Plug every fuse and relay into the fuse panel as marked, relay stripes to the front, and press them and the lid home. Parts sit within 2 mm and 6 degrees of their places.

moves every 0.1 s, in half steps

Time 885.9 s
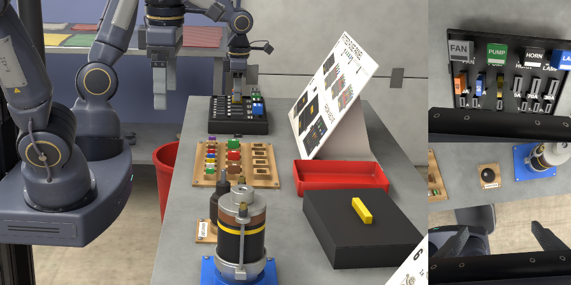C521 R481578507500600500493500400110e404532514 L520633685500600500498500400009e452537676

hold
hold
L498488499
L496468498
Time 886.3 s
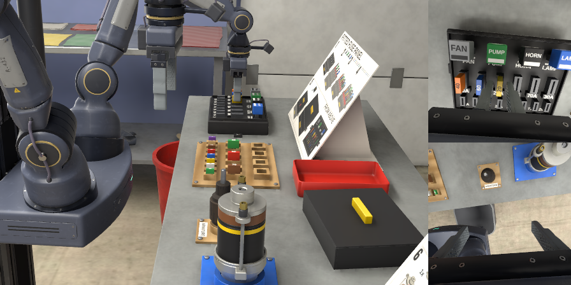C521 R481578507500600500493500400110e404532514 L520632685500600500498500400022e451537676

L495460476
L495472439
L494484409
L492492393
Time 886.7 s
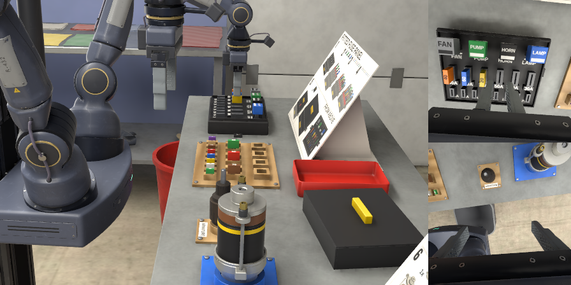C521 R481578507500600500493500400110e404532514 L520626674500600500498500400022e448535674

L491496386
L492498384
L491498386
L492498384
